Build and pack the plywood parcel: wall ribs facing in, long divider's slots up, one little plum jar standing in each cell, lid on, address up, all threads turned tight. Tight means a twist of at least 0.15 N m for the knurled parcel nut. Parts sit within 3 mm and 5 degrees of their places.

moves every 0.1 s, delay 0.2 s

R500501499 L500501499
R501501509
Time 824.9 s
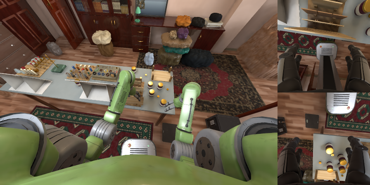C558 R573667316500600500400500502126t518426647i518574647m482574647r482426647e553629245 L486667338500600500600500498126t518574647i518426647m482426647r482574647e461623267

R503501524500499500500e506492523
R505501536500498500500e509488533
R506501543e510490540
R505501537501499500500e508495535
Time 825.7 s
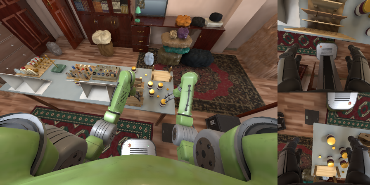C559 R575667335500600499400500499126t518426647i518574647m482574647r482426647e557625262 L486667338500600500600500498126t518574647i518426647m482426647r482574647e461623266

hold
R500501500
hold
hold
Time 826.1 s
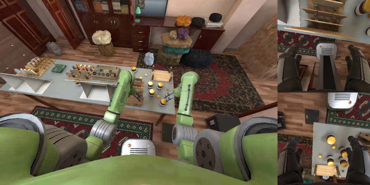C558 R576667336500600500400500500126t518426647i518574647m482574647r482426647e557625263 L486667338500600500600500498126t518574647i518426647m482426647r482574647e461623267

hold
hold
R499501497
hold
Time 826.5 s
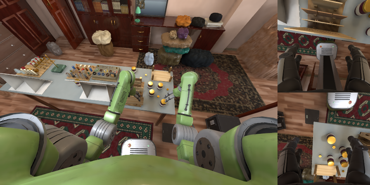C558 R576667335500600500400500500126t518426647i518574647m482574647r482426647e557625263 L486667338500600500600500498126t518574647i518426647m482426647r482574647e461623267

hold
hold
B501500500
B508502500
B520504500
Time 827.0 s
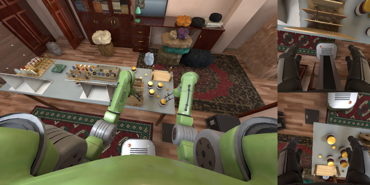C558 R575667335500600500400500500126t518426647i518574647m482574647r482426647e557625263 L486667338500600500600500498126t518574647i518426647m482426647r482574647e461623267

B533507500
B542509500
B546510500
B545509500
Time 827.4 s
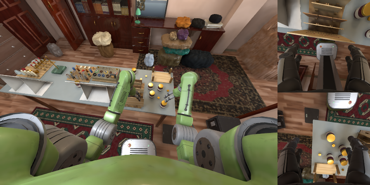C558 R575667337500600501400500500126t518426647i518574647m482574647r482426647e557625266 L486667339500600501600500498126t518574647i518426647m482426647r482574647e461623271

B539508500
B527506500
B513503500
B507501500
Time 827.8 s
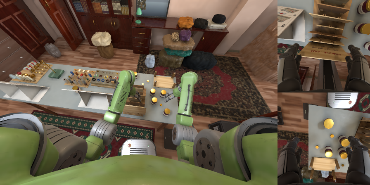C559 R576668334500600499400500500126t518426647i518574647m482574647r482426647e558625260 L487668337500600499600500498126t518574647i518426647m482426647r482574647e462623264

B511501500
B523502500
B534502500
B543503500
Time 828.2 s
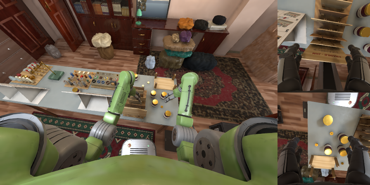C558 R575667336500600501400500500126t518426647i518574647m482574647r482426647e557625267 L486666339500600501600500498126t518574647i518426647m482426647r482574647e461623272

B549504500
B552504500
B552504500
B549504500
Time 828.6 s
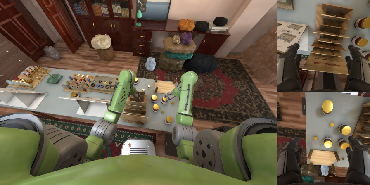C559 R575668335500600500400500500126t518426647i518574647m482574647r482426647e557625265 L486668338500600500600500498126t518574647i518426647m482426647r482574647e461623269

R500499494 B544503500
B538502500
B530502500
B520502500
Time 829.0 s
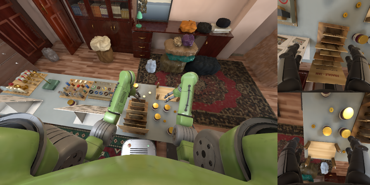C558 R576667335500600500400500500126t518426647i518574647m482574647r482426647e557625261 L486667337500600500600500498126t518574647i518426647m482426647r482574647e461623266

hold
hold
hold
hold
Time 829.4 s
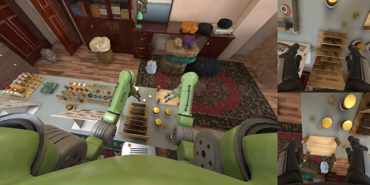C559 R575668334500600500400500500126t518426647i518574647m482574647r482426647e557625259 L486668336500600499600500498126t518574647i518426647m482426647r482574647e461623264

hold
hold
hold
hold
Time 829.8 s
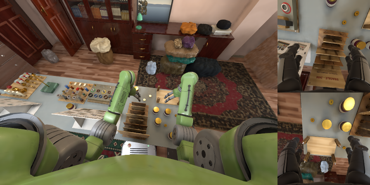C558 R575667336500600500400500500126t518426647i518574647m482574647r482426647e557625264 L486667339500600500600500498126t518574647i518426647m482426647r482574647e461623269

hold
hold
hold
R490503495500506500500t500505500i500495500m500495500r500505500 L485500498500495500500
